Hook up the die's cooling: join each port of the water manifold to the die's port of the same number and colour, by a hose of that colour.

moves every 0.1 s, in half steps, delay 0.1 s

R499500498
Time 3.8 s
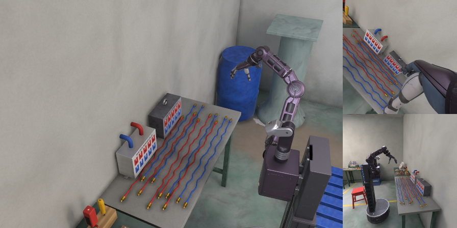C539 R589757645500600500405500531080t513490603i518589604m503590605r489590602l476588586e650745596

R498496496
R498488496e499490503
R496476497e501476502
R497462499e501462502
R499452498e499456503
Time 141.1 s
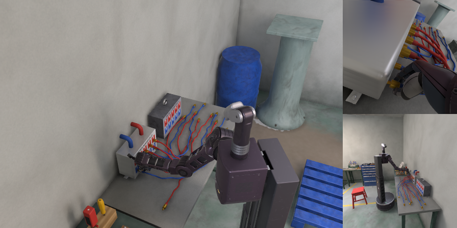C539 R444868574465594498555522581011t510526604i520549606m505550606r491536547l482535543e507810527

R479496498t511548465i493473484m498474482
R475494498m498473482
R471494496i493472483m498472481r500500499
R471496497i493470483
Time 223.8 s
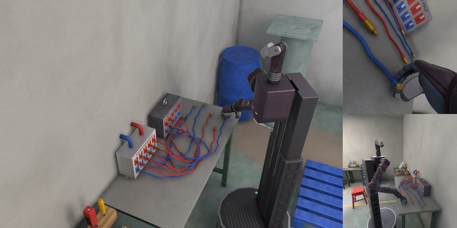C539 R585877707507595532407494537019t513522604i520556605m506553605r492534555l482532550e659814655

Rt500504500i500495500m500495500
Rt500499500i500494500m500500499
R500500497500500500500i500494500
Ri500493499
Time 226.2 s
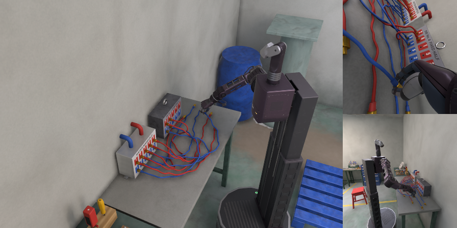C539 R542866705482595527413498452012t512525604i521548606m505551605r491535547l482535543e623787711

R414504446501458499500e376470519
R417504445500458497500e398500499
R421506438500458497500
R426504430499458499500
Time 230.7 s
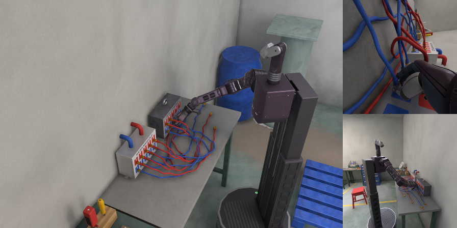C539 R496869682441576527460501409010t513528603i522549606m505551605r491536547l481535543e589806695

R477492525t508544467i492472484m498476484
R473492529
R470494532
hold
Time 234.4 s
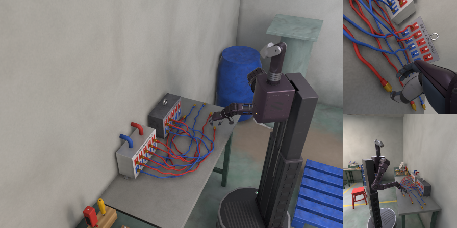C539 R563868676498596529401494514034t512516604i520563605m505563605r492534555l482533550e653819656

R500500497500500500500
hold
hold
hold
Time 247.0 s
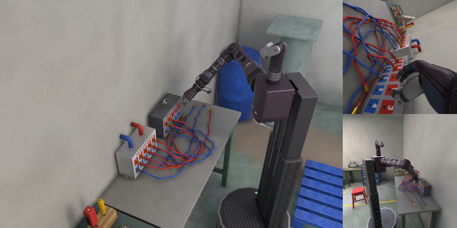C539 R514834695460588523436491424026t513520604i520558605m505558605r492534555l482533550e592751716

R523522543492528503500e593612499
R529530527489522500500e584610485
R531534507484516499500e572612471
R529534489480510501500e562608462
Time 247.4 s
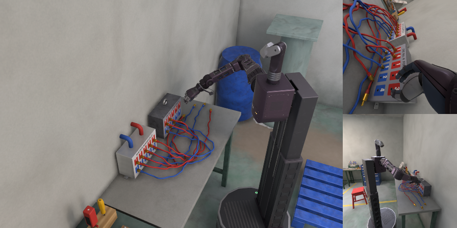C539 R518838703462589525424485437026t513520604i520558605m505558605r492534555l482533550e610772717

R526532475477502501500e550600454
R521528468478498504500e539588452
R515524463479496505500e529576451
R511516464483496506500e521562457
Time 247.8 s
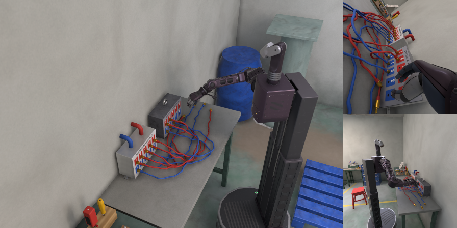C539 R523844698461591512423475442026t513520604i520558605m505558605r492534555l482533550e620792708

R509510470487496505500e513546465
R503506479492496503500e508530477
R500502489496498502500
R498500496
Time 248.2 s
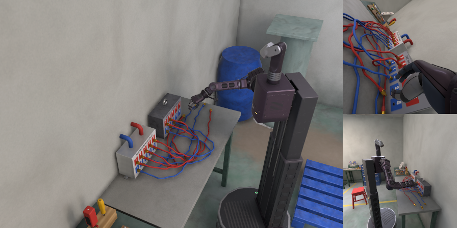C539 R525847693458591503425468442026t513520604i520558605m505558605r492534555l482533550e624802701

hold
hold
R486512503
R468528508
R452546511
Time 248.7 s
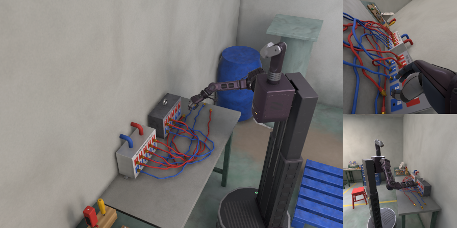C539 R523848693458591503425467442026t513520604i520558605m505558605r492534555l482533550e623803701

R442558510
R441566505
R445568501
R457558499
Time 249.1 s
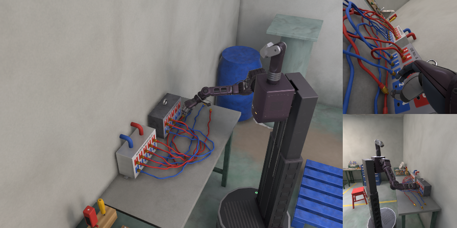C539 R512860695458591502425467442026t513520604i520558605m505558605r492534555l482533550e611809696

R470544500
R484524499
hold
hold
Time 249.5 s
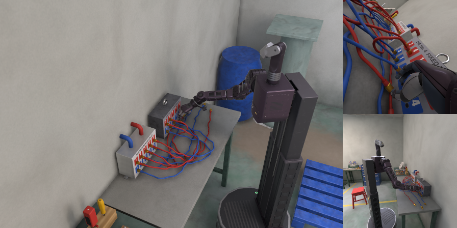C539 R507867695458591502425467442026t513520604i520558605m505558605r492534555l482533550e601814690

hold
hold
hold
R501498499
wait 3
R501510490
R501524484
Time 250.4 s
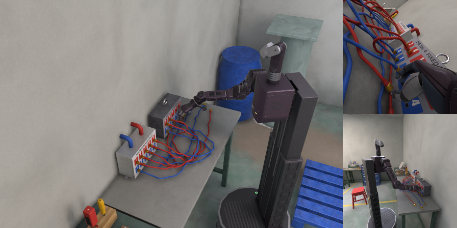C539 R507867695458591503425468442026t513520604i520558605m505558605r492534555l482533550e601814690

R495532485
R490532491
R488528495
R491520498
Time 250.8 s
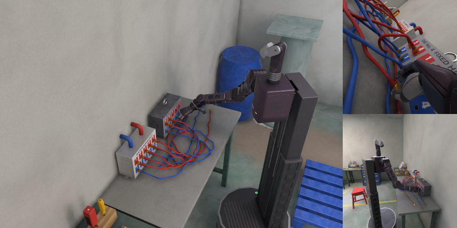C539 R506874693458591503425467442026t513520604i520558605m505558605r492534555l482533550e597816685

R496510499500500500500
Rt499501501
R496508499
hold
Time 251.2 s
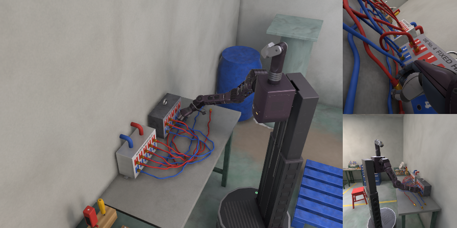C539 R506874693458591503425467442025t513521604i520558605m505558605r492534555l482533550e596816685

hold
R499504499t500504499i500497499m500498499
R501498499t501515496i499491498m500493498r500500498l500500499
R500496497503496497500t500507498i500496499m500497499r500499500l500499500
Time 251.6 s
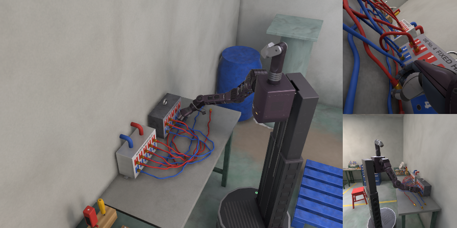C539 R506874693459591503425468442022t513522604i520556605m505557605r492534555l482533550e596816685

R497496497505492494500t501516495i499493498m500493498r500500498l500500498
R498496496508488491500t499493502i501504501m500503502r500500501l500500501
R500498497508488491500t499489503m500504502
R499498499508490491500t499486504i501506502
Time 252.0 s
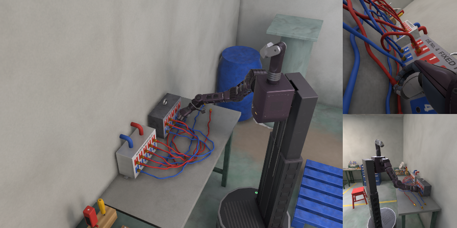C539 R505874693463593504427473437013t513529603i520554605m505554605r492534555l482533549e595815687

R497498500507490493500t500495501i500502500
R499502499505494494500t500501500
R499504499i500499500
R500506497
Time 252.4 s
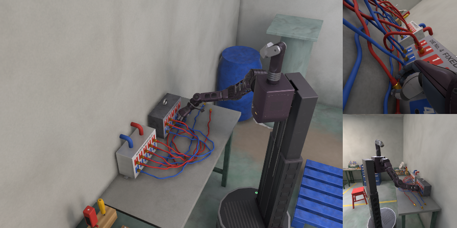C539 R505874693466594506430479432023t512521605i520557605m505557605r492534555l482533550e592813688

R499504499
R499502499
hold
hold
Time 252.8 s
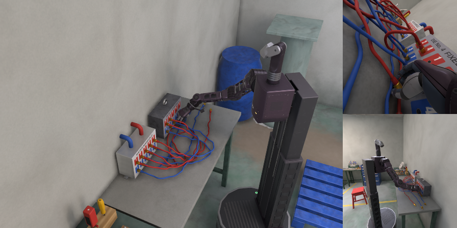C539 R505875694467594506430479432022t512522605i520557606m505557605r492534555l482533550e592813688

R500502497503498497500t500500499
R499504499504498496500
R499504499504500496500
hold
hold
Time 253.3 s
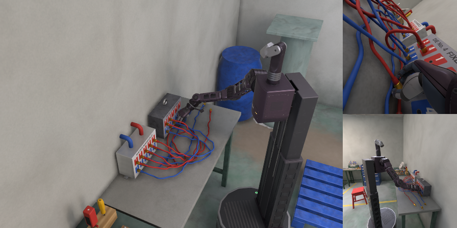C539 R505876694469595508430482431022t512522604i520557606m505557605r492534555l482533550e591813688

hold
Rt500503501i500494500m500495500
hold
Rt500504501i500493500m500499500
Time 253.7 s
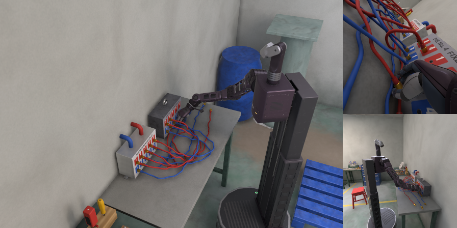C539 R505876694469595508429483431020t512523604i520555606m505556606r492534555l482533550e591813688

Rt501506500i500493500
Rt501503499i499498499m500499499
Rt501511497i498493498m500493498r500500499l500500499
Rt502519494i498489496m500489497r500500497l500500498
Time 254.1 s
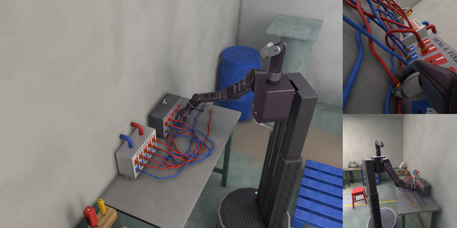C539 R505876694469595508429483431015t512525605i521551607m505554605r492534555l482533550e591813688

Rt503524491i498487495m499488496l501500498
Rl501500498
Rr500500498l501500498
Rr500500498
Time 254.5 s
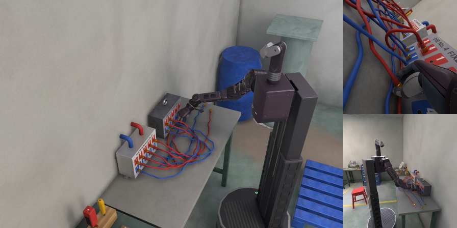C539 R505876694469595508429482431012t512527605i521550606m505552606r492534553l483533548e591813688

Rr500500498l500500498
hold
R503498500i497487495r500500498l500500498
R507484501
R514468502
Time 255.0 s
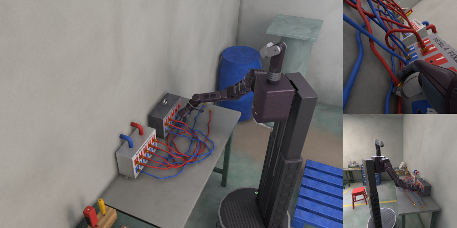C539 R505876694469595508429483431011t512527605i521550606m505552606r492534550l482533545e591813688

R520446502r500501498l500501499
R524434498500498500500
R524428489501492499500
R520430478504484496500
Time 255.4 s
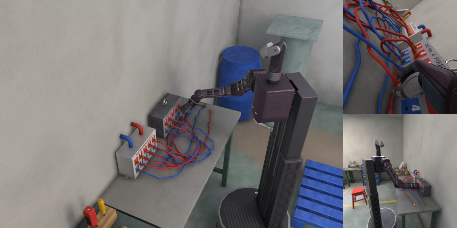C539 R509865694469595508430483431011t512527605i520550606m504552606r492535548l482534544e598810694

R513436463508474491500r499501499l500501499e503460538
R504446452509468490500e483462528
R490460442511464488500
R481474441511464488500
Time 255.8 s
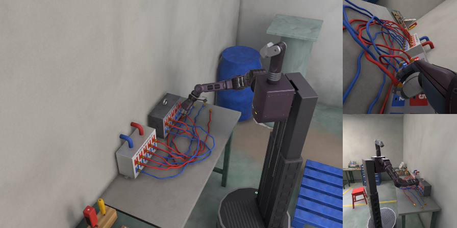C539 R511854687473596509442491419011t512527605i520550606m504552605r491535547l482535543e600803701

R468488452509466490500
R460496469507472490500
R460498488504482493500
R465498503
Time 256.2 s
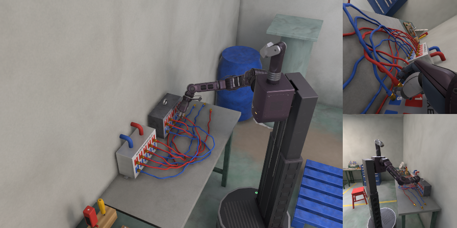C539 R504852679478597509460500408011t512527605i520550606m504552605r491535547l482535543e588801698

R479498505500498500500
hold
hold
R501498499
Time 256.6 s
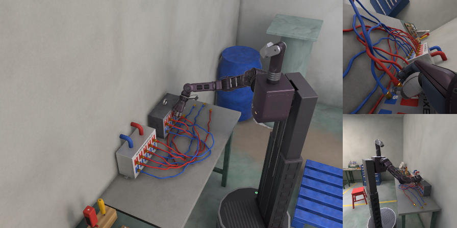C539 R501852680478597509462500407011t512527605i520550606m504552605r491535547l482535543e582801695

hold
R499498501
R492498503
R483498506
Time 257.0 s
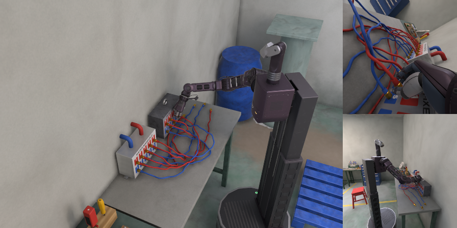C539 R501852681478597509462500407011t512527605i520550606m504552605r491535547l482535543e582801695

R482498505
R485498505
R492498503502500504500
R494500503505500510500
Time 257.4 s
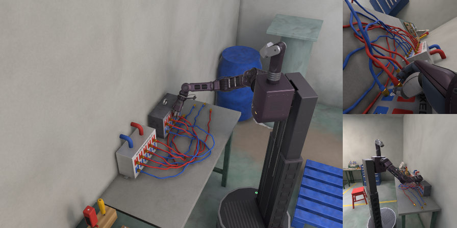C539 R497852682478597509462500407011t512527605i520550606m504552605r491535547l482535543e579800694

R497502503509500517500
R497502503512500522500
R499500501509498519500
R499498501505500510500
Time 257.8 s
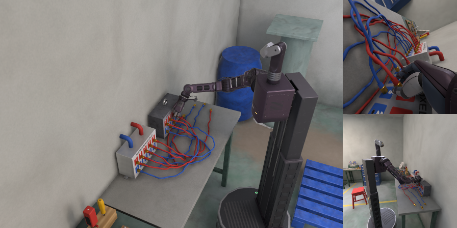C539 R497853682467593514463501407011t513527605i521550606m505552605r491535547l482535543e582802695

hold
hold
R497496503506500511500t502527488i497484494m500486494r500501500
R497496506511498524500t505541475i495477488m499479488r500501501l500500501
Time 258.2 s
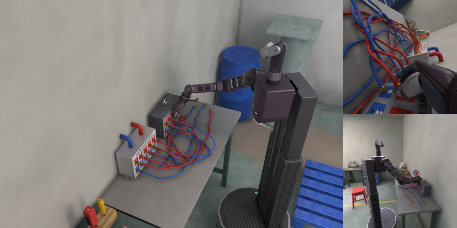C539 R497853682465592515463501407011t513527605i521550606m505552606r491535547l482535543e584802695

R497494506515498530500t508547465i493472484m499474484
R496494507517500532500t508547464i492472484m498473483
R493492507517500532500i493471484r500500499
R495492509514500529500t508546465m498472481l500500499
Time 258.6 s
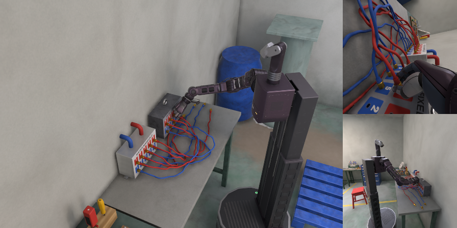C539 R496853683449582523463503407009t513529604i521549606m505553606r491536548l482535544e590804696

R491490513509500522500
R487488518
R483488522t507544467i492470483m498470481
R478486526t508544465i492471483m498471482
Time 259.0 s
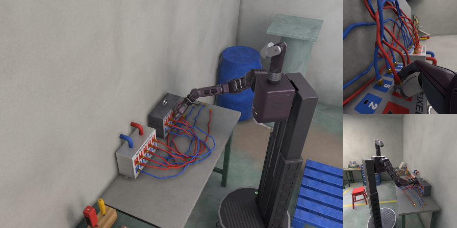C539 R496853684440576526464504407009t514531604i522550606m506554606r491536547l481535543e593806696

R474488531
R473488532
R478492526
hold
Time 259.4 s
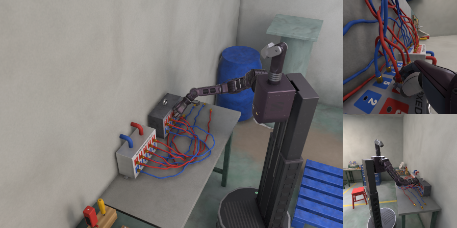C539 R494853685440576525465504406006t517535602i523551606m505557607r491536547l481535543e591805695

Rt504539467i491471484
hold
hold
hold
R493494510t501523487i495484494m499482493
